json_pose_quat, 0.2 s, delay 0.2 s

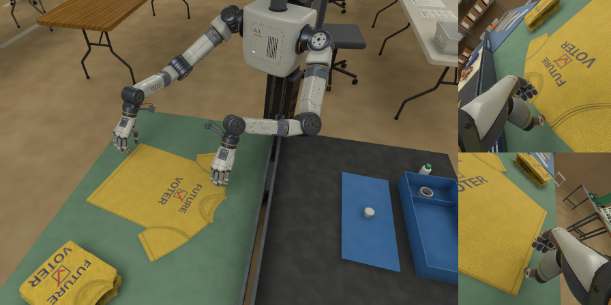R 745 -287 857, 0 0 -100, 98 20 0, 49, tips 15 15 124, 21 79 125, 4 79 125, -12 80 122, -27 82 109. L 659 134 858, 0 0 -100, -98 -20 0, 49, tips 15 -15 124, 21 -79 125, 4 -79 125, -12 -80 122, -28 -82 109. Camera 1248 616 1769, -56 -42 -71, -59 81 0
{"right": {"position": [0.745, -0.287, 0.857], "rotation": [0.002, -0.631, -0.776, 0.001], "gripper": 0.049, "thumb": [0.015, 0.015, 0.124], "index": [0.021, 0.079, 0.125], "middle": [0.004, 0.079, 0.125], "ring": [-0.012, 0.080, 0.122], "little": [-0.027, 0.082, 0.109]}, "left": {"position": [0.659, 0.134, 0.858], "rotation": [0.001, -0.775, 0.632, -0.001], "gripper": 0.049, "thumb": [0.015, -0.015, 0.124], "index": [0.021, -0.079, 0.125], "middle": [0.004, -0.079, 0.125], "ring": [-0.012, -0.080, 0.122], "little": [-0.028, -0.082, 0.109]}}

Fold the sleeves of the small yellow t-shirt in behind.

{"right": {"position": [0.745, -0.285, 0.853], "rotation": [0.002, -0.632, -0.775, 0.001], "little": [-0.027, 0.083, 0.109]}, "left": {"position": [0.659, 0.134, 0.853], "rotation": [0.000, -0.775, 0.632, -0.001], "middle": [0.004, -0.080, 0.126], "ring": [-0.012, -0.079, 0.122], "little": [-0.027, -0.082, 0.109]}}
